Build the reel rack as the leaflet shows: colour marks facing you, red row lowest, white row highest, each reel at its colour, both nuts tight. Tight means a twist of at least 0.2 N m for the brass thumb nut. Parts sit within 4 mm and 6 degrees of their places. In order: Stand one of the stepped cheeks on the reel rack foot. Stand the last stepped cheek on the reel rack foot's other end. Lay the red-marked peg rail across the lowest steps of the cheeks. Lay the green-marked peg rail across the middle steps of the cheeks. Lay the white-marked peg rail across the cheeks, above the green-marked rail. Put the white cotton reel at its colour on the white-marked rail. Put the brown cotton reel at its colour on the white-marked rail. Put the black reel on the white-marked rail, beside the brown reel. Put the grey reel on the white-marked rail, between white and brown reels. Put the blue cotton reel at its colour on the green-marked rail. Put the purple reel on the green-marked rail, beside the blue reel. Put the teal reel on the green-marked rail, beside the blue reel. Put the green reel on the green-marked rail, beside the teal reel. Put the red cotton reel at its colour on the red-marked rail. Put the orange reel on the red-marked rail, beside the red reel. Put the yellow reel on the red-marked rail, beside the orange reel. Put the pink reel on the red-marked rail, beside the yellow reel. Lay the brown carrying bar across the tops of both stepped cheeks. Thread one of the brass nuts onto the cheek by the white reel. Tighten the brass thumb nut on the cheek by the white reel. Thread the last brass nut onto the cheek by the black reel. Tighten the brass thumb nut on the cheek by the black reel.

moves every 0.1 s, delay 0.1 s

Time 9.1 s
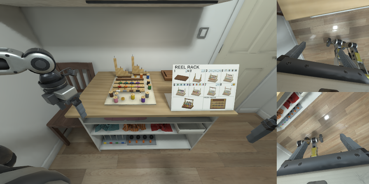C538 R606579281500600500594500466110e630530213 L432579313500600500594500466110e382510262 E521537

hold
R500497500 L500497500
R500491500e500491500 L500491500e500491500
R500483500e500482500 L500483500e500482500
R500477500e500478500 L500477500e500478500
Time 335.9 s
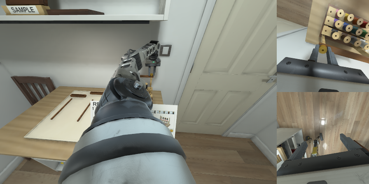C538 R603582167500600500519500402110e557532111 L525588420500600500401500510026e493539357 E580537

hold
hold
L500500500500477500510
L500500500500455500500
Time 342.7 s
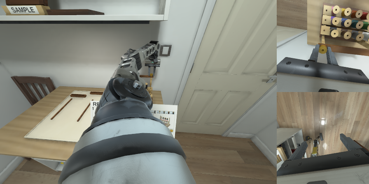C538 R603582167500600500519500402110e557532111 L525589420500600500401500514025e492539357 E580537

L499500500500458500500
L500500500500449500500
L501500500500447500500
L500500500500447500500
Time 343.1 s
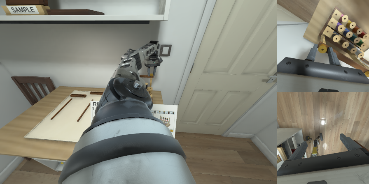C538 R603582167500600500519500402110e557532111 L525589421500600500407500463036e492539357 E580537

L500500500500447500500
L500500500500447500500
L500500499500447500500
L500500500500447500500
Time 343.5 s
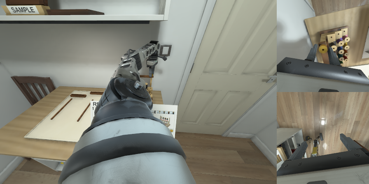C538 R603582167500600500519500402110e557532111 L525588421500600500462500407036e492540357 E580537

L500500500500447500500
L500500500500447500500
L500500500500447500500
L500500500500447500500
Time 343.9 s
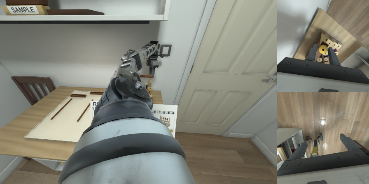C538 R603582167500600500519500402110e557532111 L525588421500600501540501409036e492540356 E580537

L500500500500447500500
L500500500500446499500
L500500500500446499500
L499500500500447500500
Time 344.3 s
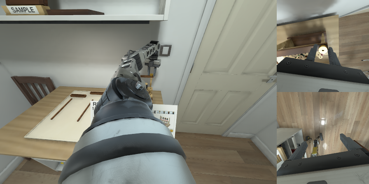C538 R603582167500600500519500402110e557532111 L526589421500600500594500466036e493540356 E580537

L500500500500447500500e499497501
L500500500500447500500
L500500500500447500500
L500500500500447500500
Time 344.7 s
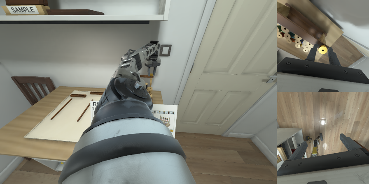C538 R603582167500600500519500402110e557532111 L525588421500600500590500544036e492540357 E580537

L500500500500447500500
L500500500500447500500
L500500500500447500500
L500500500500447500500
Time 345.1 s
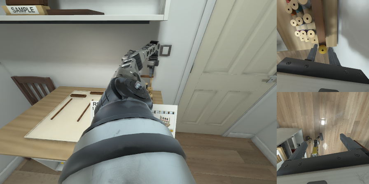C538 R603582167500600500519500402110e557532111 L525589421499600500521500598036e493540356 E580537

L500500500501447500500
L500500500501447500500
L500500500500451499500
L500500500500469499500
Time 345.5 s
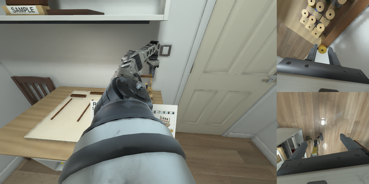C538 R603582167500600500519500402110e557532111 L525588421500600500445499583036e493540356 E580537

L500500500500489500500
hold
hold
L500500500500523500464
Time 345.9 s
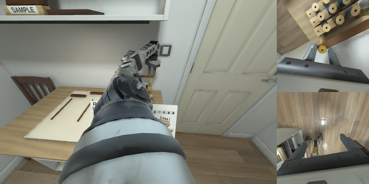C538 R603582167500600500519500402110e557532111 L525589421500600500431500572036e493541356 E580537

L500500500500545500500
L500500500500552500500
L500500500500553500500
L500500500500553500500
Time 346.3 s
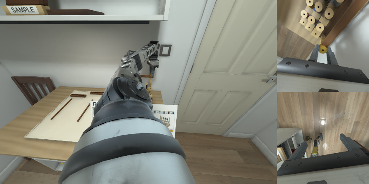C538 R603582167500600500519500402110e557532111 L525589420500600500476500597026e493541356 E580537

L500500500500553500500
L500500500500553500500
L500500500500553500500e499496501
L499500500500553501500
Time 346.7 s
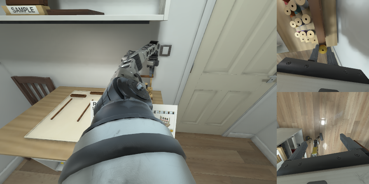C538 R603582167500600500519500402110e557532111 L526589420500600500562500579026e492540356 E580537

L499500500500553501500
L499500500500553501500
L499500500500553500500
L499500500500553501500
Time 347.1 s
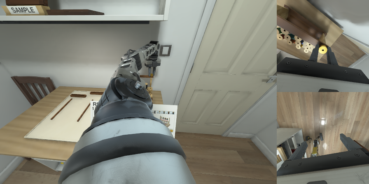C538 R603582167500600500519500402110e557532111 L525589420500600500598500521026e492540356 E580537

L500500500500554501500
L500500500500554501500
L499500500500553501500
L499500500500553500500
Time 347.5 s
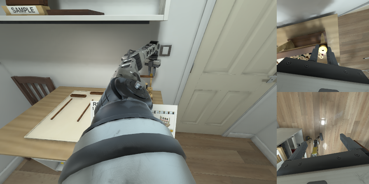C538 R603582167500600500519500402110e557532111 L526589420500600500582500443026e493540357 E580537

L499500500500553500500
L500500500501553501500
L500500500501553501500
L499500501500553500500
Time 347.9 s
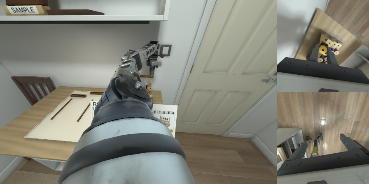C538 R603582167500600500519500402110e557532111 L525589420500600500507500400026e492540356 E580537

L499500501500553500500
L500500500500553500500
L500500500500553500500
L500500500500554500500
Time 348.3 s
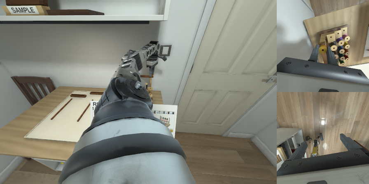C538 R603582167500600500519500402110e557532111 L525589420500600500441500419026e493540357 E580537

L500500500500554500500
L500500500500553500500
L500500500500549500500
L499500500500531500500
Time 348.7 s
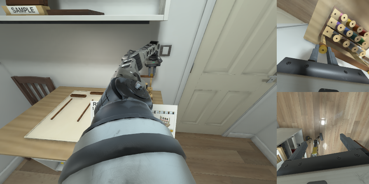C538 R603582167500600500519500402110e557532111 L525589420500600500401500487026e493540356 E580537

L499500500500511500500
hold
hold
L500500500500478500510
